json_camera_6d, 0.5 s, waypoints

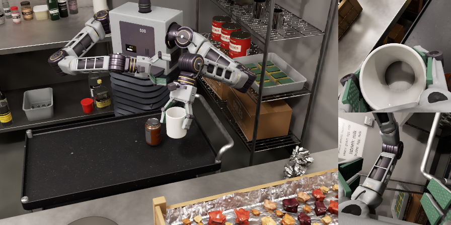R -4 -191 1682, 99 11 13, -17 83 54, 112. L 23 38 1394, -26 97 1, -88 -24 40, 76. Camera 951, -2 -83 -55
{"right": {"position": [-0.004, -0.191, 1.682], "rotation": [0.046, 0.550, -0.834, -0.166, 0.828, 0.536], "gripper": 0.112}, "left": {"position": [0.023, 0.038, 1.394], "rotation": [-0.393, -0.090, -0.915, -0.883, -0.240, 0.403], "gripper": 0.076}}

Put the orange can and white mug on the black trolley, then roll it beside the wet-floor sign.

{"right": {"position": [-0.004, -0.191, 1.682], "rotation": [0.046, 0.550, -0.834, -0.166, 0.828, 0.536], "gripper": 0.112}, "left": {"position": [0.038, 0.080, 1.466], "rotation": [-0.354, -0.068, -0.933, -0.908, -0.212, 0.360], "gripper": 0.067}}
